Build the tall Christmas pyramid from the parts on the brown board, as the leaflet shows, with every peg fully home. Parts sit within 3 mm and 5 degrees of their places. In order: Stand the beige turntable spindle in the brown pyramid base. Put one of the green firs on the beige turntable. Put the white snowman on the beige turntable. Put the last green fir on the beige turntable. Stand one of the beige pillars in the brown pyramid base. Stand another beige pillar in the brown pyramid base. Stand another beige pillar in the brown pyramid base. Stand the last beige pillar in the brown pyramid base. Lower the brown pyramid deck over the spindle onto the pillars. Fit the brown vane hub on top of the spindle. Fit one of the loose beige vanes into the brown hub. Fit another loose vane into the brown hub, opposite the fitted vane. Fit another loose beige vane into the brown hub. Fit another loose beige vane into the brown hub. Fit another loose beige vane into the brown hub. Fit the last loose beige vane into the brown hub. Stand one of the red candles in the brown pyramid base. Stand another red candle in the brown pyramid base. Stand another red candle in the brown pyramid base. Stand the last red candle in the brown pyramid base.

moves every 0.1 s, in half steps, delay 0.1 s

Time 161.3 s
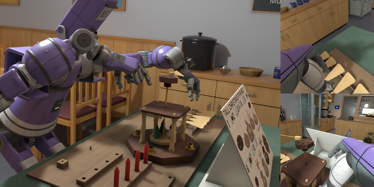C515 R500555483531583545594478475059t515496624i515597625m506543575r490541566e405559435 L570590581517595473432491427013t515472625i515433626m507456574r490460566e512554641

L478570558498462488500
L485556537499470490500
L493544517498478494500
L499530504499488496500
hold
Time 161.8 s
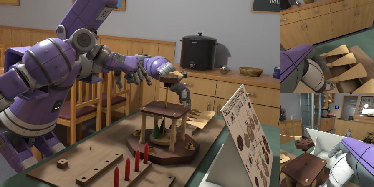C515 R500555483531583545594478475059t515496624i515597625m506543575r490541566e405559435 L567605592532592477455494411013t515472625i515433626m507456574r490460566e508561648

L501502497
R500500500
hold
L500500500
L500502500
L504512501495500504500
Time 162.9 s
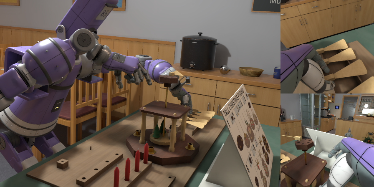C515 R500555483531583545594478475059t515496624i515597625m506543575r490541566e405559435 L569612591530592474456489411013t515472625i515434625m507456574r490460566e508562647

hold
hold
Lt500496500i500503500
Lt500494500i500505500
Li500505500
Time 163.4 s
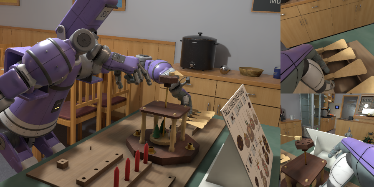C515 R500555483531583545594478475059t515496624i515597625m506543575r490541566e405559435 L569612591530592474456490411010t515471625i515434626m507456574r490460566e509562647

Lt500494500i500506500
L500502500t500495500i501505500
Lt500495500i501506500
Lt500500499
Lt500494498i500505498
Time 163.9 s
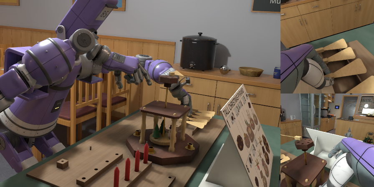C515 R500555483531583545594478475059t515496624i515597625m506543575r490541566e405559435 L569612591530592474456490411001t515465625i516441626m507456574r490460566e509562647

L500500500t500492497i500506497m500500497r500500497
L502486499t501490498i501506498
L503470501t501492498i501505499m500500497r500500497
L503464503500504500500t501494499m500500497r500500497
L504464501500510500500r500499498
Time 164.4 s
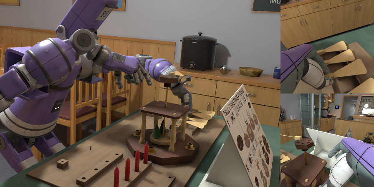C515 R500555483531583545594478475059t515496624i515597625m506543575r490541566e405559435 L569608591530592474455489411000t515464625i516441626m507456571r490460563e509561647

L509462489498522501500
L512456473496532501500
L516444454494540502500
L518436437491544503500
L518426424487544505500
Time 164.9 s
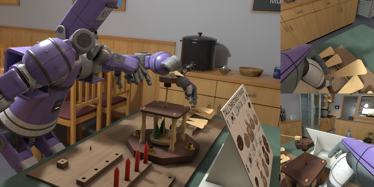C515 R500555483531583545594478475059t515496624i515597625m506543575r490541566e405559435 L572596584521591465435486426001t515464625i516441626m507456569r490459561e508558647

L514426417487542505500e522474467
L506426413486538503500
L499428411485536501500
L493428412485534501500i501507498m500500499r500500499
L488426409487534498500t501493498
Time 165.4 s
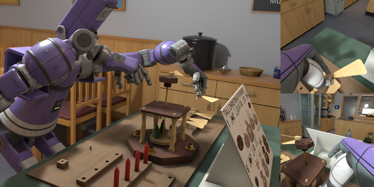C515 R500555483531584545594478475059t515496624i515597625m506543575r490541566e405559435 L573577561502587450414477455000t515464625i516441626m507456569r490459561e514553639

L479430410489532498500t501494498
L473432410488532496500i501506498e517474452
L465432411490530495500e513472453
L460434414493530492500e512468449
L451436413497532491500
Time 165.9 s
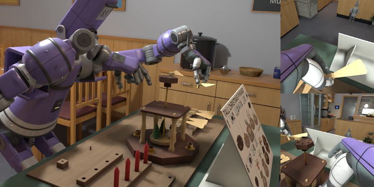C515 R500555483531584545594478475059t515496624i515597625m506543575r490541566e405559435 L566559537489582443404476484000t515464625i516441626m507456568r490459560e519546626

L446438417496532489500
L440442419498532488500
L435446421502532487500
L425448422503532484500e498462446
L420454426505534484500
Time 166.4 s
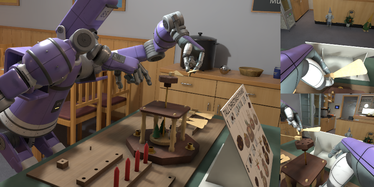C515 R500555483531584545594478475059t515496624i515597625m506543575r490541566e405559435 L550544516482583447402487513000t515464625i516441626m507456568r490459560e521539611

L415462432507534483500
L418474440507532485500
L426488451506530487500
L444506466503526490500
L468520481501516496500
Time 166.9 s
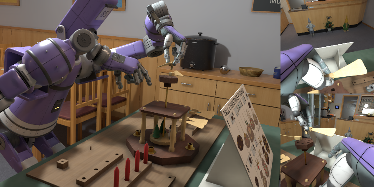C515 R500555483531583545594478475059t515496624i515597625m506543575r490541566e405559435 L530537501481589458408499539000t515464625i516441626m507456568r490459560e519532598

L487526494500508500500e503508503
L497520499
hold
L501500502500500500500
hold
hold
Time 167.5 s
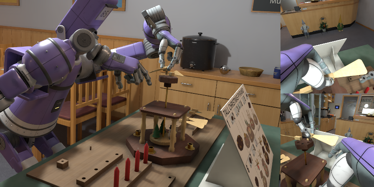C515 R500555483531583545594478475059t515496624i515597625m506543575r490541566e405559435 L527541500479589459411499545000t515464625i516441626m507456568r490459560e520533598

hold
L500502500499498498500
L500506500499498496500
L498508501499498496500
L498508501497496497500
L498508501497496497500
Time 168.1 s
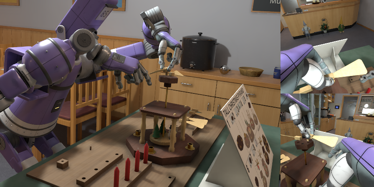C515 R500555483531583545594478475059t515496624i515597625m506543575r490541566e405559435 L527542500482589458410502543000t515464625i516441626m507456568r490459560e520534599

L500510500
L500512500
L500512500
L500510500
L500510500
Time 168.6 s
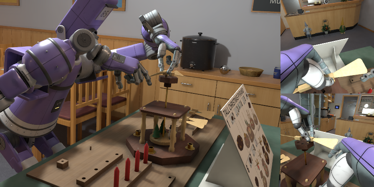C515 R500555483531583545594478475059t515496624i515597625m506543575r490541566e405559435 L527545500483589457409503542000t515464625i516441626m507456568r490459560e521535600

L499510498
L499510498
L500508500
hold
L500502500
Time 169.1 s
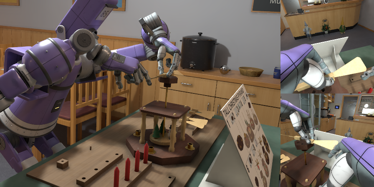C515 R500555483531583545594478475059t515496624i515597625m506543575r490541566e405559435 L527547500483589457409503542000t516464625i516441626m507456568r490459560e521537600

hold
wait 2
Lt500497499i500503499
Lt500501500i500501500
Li500499500
Lt500501500i500498500
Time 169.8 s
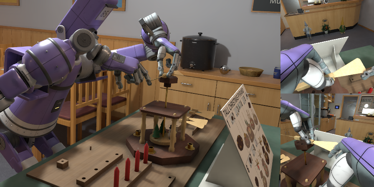C515 R500555483531583545594478475059t515496624i515597625m506543575r490541566e405559435 L527547500483589457409503542002t516465625i516441626m507456568r490459560e521537600

Lt500502500i500497500
Lt500503500i500497500
Lt500507500i500494500m500500502r500501502
Li499495500m500501503r500501504
Lt499504500m499500505r500501505
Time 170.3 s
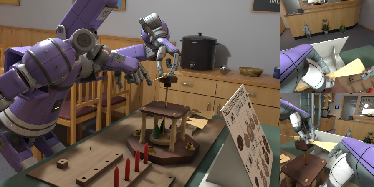C515 R500555483531583545594478475059t515496624i515597625m506543575r490541566e405559435 L527547500483589457409503542008t516469625i516437626m507456568r490459560e521537600

Lm499501503
Lm500500502r500500502
Lm500500502
Li500501499r500500501
hold
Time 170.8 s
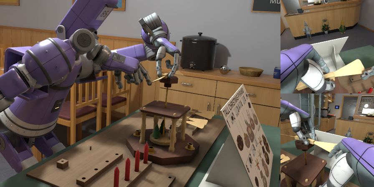C515 R500555483531583545594478475059t515496624i515597625m506543575r490541566e405559435 L527547500483589457409503542013t515473625i515433626m506457573r490460565e521537600

L501492504
L504478511500502500500
L505464528503508497500
L504458549506516492500
L500468574508526487500
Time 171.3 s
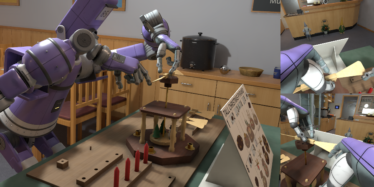C515 R500555483531583545594478475059t515496624i515597625m506543575r490541566e405559435 L527543502483589458410504544013t515473625i515434625m506457574r490460566e521535601

L497492594511534482500e495514582
L495520601514540478500e491526596
L497540601515542476500
L501552595513540476500
L506562591515540476500
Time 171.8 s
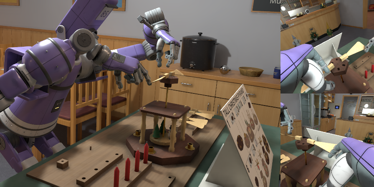C515 R500554483531583545594478475059t515496624i515597625m506543575r490541566e405559435 L527543526488595471429512569013t515473625i515434625m506457574r490460566e519540622

L511566587515542476500
L515572581516542478500
L525576578516544480500
L531580572515544482500
L537580565514544485500
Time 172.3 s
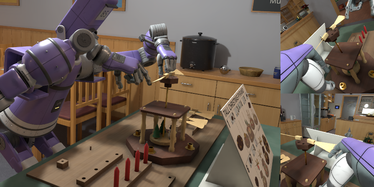C515 R500555483531583545594478475059t515496624i515597625m506543575r490541566e405559435 L531561548501599486462514592013t515473625i515434625m506457574r490460566e511552643

L544582561514544487500e476524534
L551584554513546487500e484520520
L556584546508548487500e493522509
L560586539504550488500
L562588532502550489500
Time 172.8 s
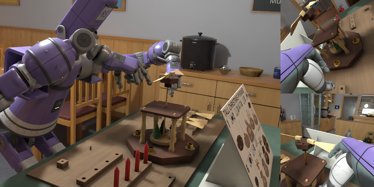C515 R500554483531583545594478475059t515496624i515597625m506543575r490541566e405559435 L543582564509599493503507600013t515473625i515434625m506457574r490460566e506559650

L556582521501546489500
L546572512499542490500
L531558504499532490500
L517544500497520492500
L508528499499512496500
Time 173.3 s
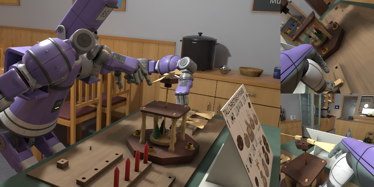C515 R500555483531584545594478475059t515496624i515597625m506543575r490541566e405559435 L556602568514598488541505591013t515473625i515434625m506457574r490460566e510567645

L504512499
hold
hold
hold
L501512497
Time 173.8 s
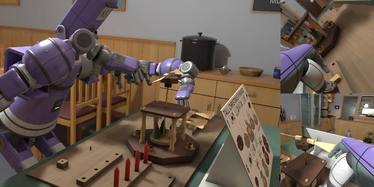C515 R500555483531583545594478475059t515496624i515597625m506543575r490541566e405559435 L557606568515598487545505589013t515473625i515434625m506457574r490460566e510568643

L505526496
L505530496501500502500
L503526497
L501516497
hold
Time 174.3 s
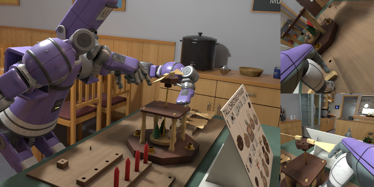C515 R500555483531583545594478475059t515496624i515597625m506543575r490541566e405559435 L558612568514598487545505589013t515473625i515434625m506457574r490460566e511570642

hold
Lt500494499i500503500
hold
Lt500494500i500503501
Lt500496500i500504500
Lt500497500i500505500
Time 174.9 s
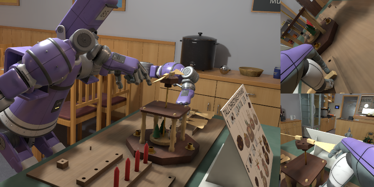C515 R500555483531583545594478475059t515496624i515597625m506543575r490541566e405559435 L558612567515598487545505589006t515467624i516437626m506457574r490460566e511571642

Lt500496500i500506500
Lt500496500i500505500
Lt500499499i500502499
Lt501495498i501506498m500500498r500500498
Lm500500497r500500497
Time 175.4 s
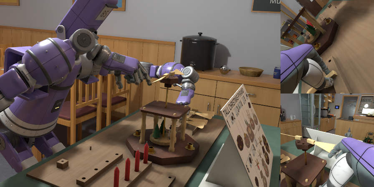C515 R500555483531583545594478475059t515496624i515597625m506543575r490541566e405559435 L558612567515598487545505589002t515465625i516441626m506457574r490460566e511570642

L503492501t501493498e501488502
L503478501m500500497r500500497
L502462499500498500500m500500497r500500497
L502454495502494499500t500494499i501506498m500500497
L508444480503484503500
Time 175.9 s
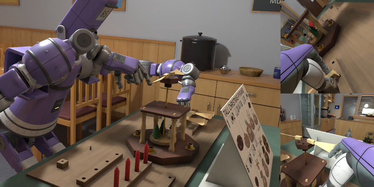C515 R500555483531583545594478475059t515496624i515597625m506543575r490541566e405559435 L558607567515598487544505589001t516464624i516441626m506456570r490460561e511568642

L513434457505476509500m500500497r500499498
L516428435507472514500
L516424418510470516500
L514424413512472515500
L510422412510476516500e532452409
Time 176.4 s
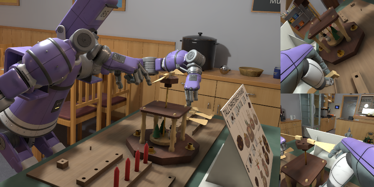C515 R500555483531584545594478475059t515496624i515597625m506543575r490541566e405559435 L561589553507600496523502597001t515465625i516442626m506456566r490459559e518562631

L503422410509480514500e523446407
L497420410508482512500e517442403
L490420415509484507500e505444411
L482418417506484504500e500442415
Re498500501 L474416420504486499500e490444427
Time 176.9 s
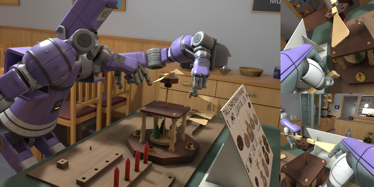C515 R500555483531584545594478475059t515496624i515597625m506543575r490541566e406559435 L560568531495600504506496600001t515465625i516442625m506456566r490459559e523549606

L468418424502488493500e487444437
L459416430500490487500e483444451
L447412434498492482500
L441422444497494478500
L438436456494496477500
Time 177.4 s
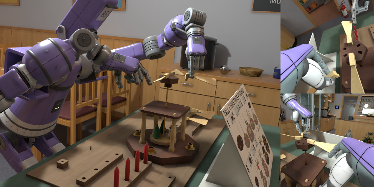C515 R500554483531583545594478475059t515496624i515597625m506543575r490541566e406559435 L550546512504600505496495600001t515465625i516442625m506456566r490459559e520534591

L443454471492496477500
L451476481493496481500
L465498491496496489500
L484516497
L496522499499500498500
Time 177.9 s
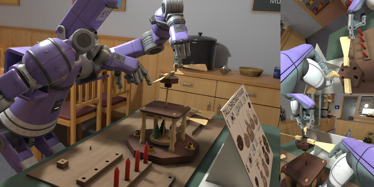C515 R500555483531583545594478475059t515496624i515597625m506543575r490541566e405559435 L538539506520598501492501600001t515465625i516442625m506456566r490459559e518528592

hold
hold
hold
hold
L500502500
L502504499500498500500
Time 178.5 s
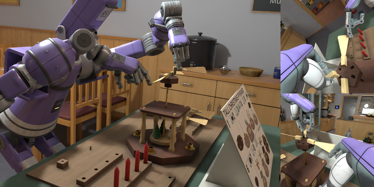C515 R500555483531583545594478475059t515496624i515597625m506543575r490541566e405559435 L538541506520598501492501600001t515465625i516442625m506456566r490459559e518530593

L502506499502496499500
L502508499
L500508500500498500500
L501510502
L500510500
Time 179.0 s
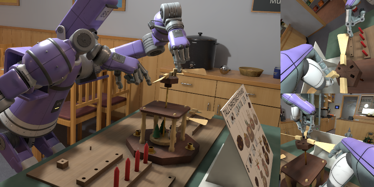C515 R500555483531583545594478475059t515496624i515597625m506543575r490541566e405559435 L539543506520598502490500600001t515465625i516442625m506456566r490459559e519530594

L500510500
L500510500
L500510500
L500510500e500498506
L500510500
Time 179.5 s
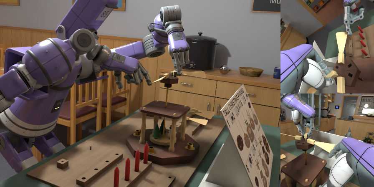C515 R500555483531583545594478475059t515496624i515597625m506543575r490541566e405559435 L539546506520598502490500599001t515465625i516442625m506456566r490459559e519532594

L500508500
hold
hold
hold
hold
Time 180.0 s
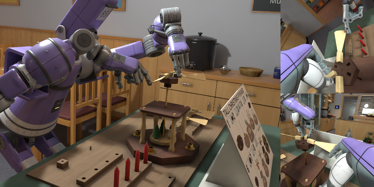C515 R500555483531583545594478475059t515496624i515597625m506543575r490541566e405559435 L539547506520598502490500599001t515465625i516442625m506456566r490459559e519532595

Lt501495499i501504499
Lt500498500i500501500
Lt500501500i500499500
Li500499500
Lt500502500i500498500
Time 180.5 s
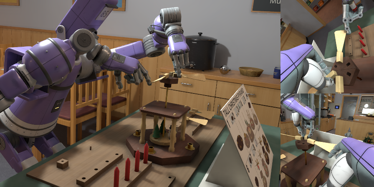C515 R500555483531583545594478475059t515496624i515597625m506543575r490541566e405559435 L539547506520598502490500599002t515466625i516440626m506456566r490459559e519532595

Lt500503500i499498500
Lt500506500i499495500m500500501r500500501
Lt500506500i499494500m500501503r500501504
Lm500502504r500501505
Lm500501504r500501505
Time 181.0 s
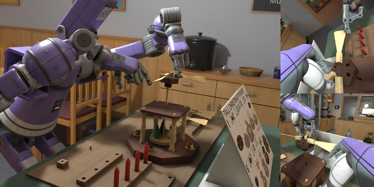C515 R500555483531583545594478475059t515496624i515597625m506543575r490541566e405559435 L539547506520598502490500599011t515472625i515435626m506457568r490460561e519532595

Lr500500503
Lm500500502r500500502
Lm500500502
hold
Lm500499501
Lm500499501
L500496500
L498488501m500499501
L496476501500496500500
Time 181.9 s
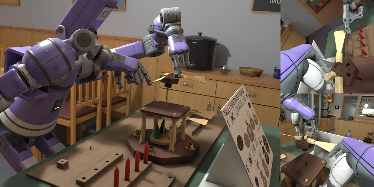C515 R500555483531583545594478475059t515496624i515597625m506543575r490541566e405559435 L539547506520598502490500599013t515473625i515433626m507457573r490460566e519532595

L501470508500486500500
L509468520499474498500
L524472545497462497500
L539472569492452496500
L550482589490450497500e495492572
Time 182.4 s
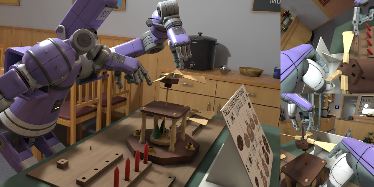C515 R500555483531583545594478475059t515496624i515597625m506543575r490541566e405559435 L540540511521598504474501596013t515473625i515433626m507457574r490460566e518527597

L552494596490452497500e494500576
L552506596491452499500e494512576
L550516597489452499500e494518574
L551522599490450501500e489518573
L548528596491452503500
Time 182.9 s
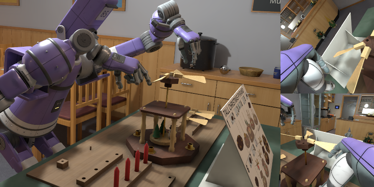C515 R500555483531583545594478475059t515496624i515597625m506543575r490541566e405559435 L554539535520598504435510575013t515473625i515433626m507457574r490460566e516529617

L546536596489450504500
L542540591489452506500
L540544590492452507500
L538548591492450507500
L537554589492448507500e485526543
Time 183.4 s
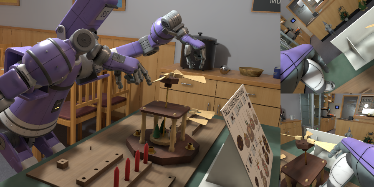C515 R500555483531583545594478475059t515496624i515597625m506543575r490541566e405559435 L565548559515599503409512539013t515473625i515433626m507457574r490460566e514536632

L534556586493448509500e486520534
L533560582494448508500e487518530
L529562579495448510500e491524524
L527564578495446510500e494524519
L525568578495446510500
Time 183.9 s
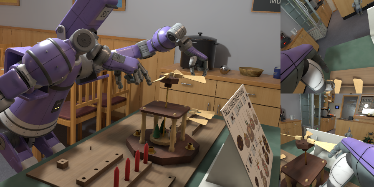C515 R500554483531583545594478475059t515496624i515597625m506543575r490541566e405559435 L573563581506600501400506493013t515473625i515433626m507457574r490460566e510542641

L523570572496448508500
L522572571499446509500
L518574566499446509500
L515578562498444507500
L513582561500444506500
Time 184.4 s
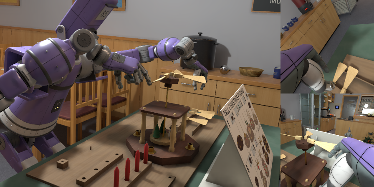C515 R500555483531583545594478475059t515496624i515597625m506543575r490541566e405559435 L579582600498600498415497447013t515473625i515433626m507457574r490460566e510548644

L512580553500446506500e511516490
L508574542499450504500
L505560528500460500500
L501546516500470500500
L500534506500482500500
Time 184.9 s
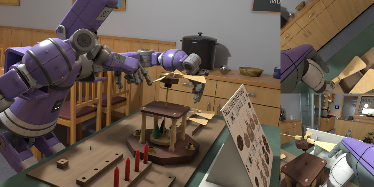C515 R500555483531583545594478475059t515496624i515597625m506543575r490541566e405559435 L581601612495600495448493415013t515473625i515433626m507457574r490460566e512554642

L500516500500492500500
L500506500
hold
hold
L500512500499502503500
